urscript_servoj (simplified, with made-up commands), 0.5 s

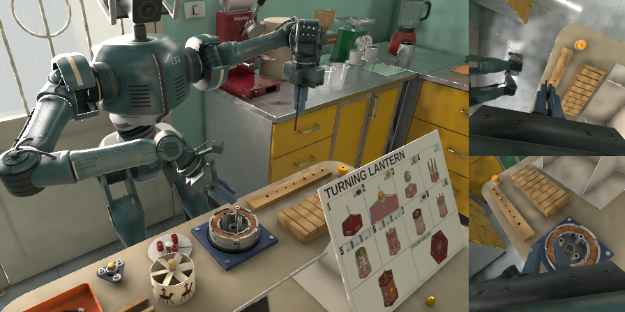R joints 73 37 -81 112 -115 52 17, 472 8 917, 34 59 -73, 87 -49 1, 23. L joints 126 65 -106 110 -71 101 141, 394 313 1061, 0 0 -100, 99 13 0, 5. Torso joints 350. Base. Camera 1049 -415 1456, -69 52 -51, 60 80 1
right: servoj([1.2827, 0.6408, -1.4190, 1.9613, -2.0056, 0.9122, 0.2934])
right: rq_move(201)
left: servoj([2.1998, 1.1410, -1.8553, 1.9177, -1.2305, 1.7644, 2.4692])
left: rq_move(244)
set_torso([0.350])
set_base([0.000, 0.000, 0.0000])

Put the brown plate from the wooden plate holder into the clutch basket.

right: servoj([1.4001, 0.6997, -1.4049, 1.8491, -1.5495, 1.0738, -0.5558])
left: rq_move(255)
set_base([0.000, 0.000, -0.0001])
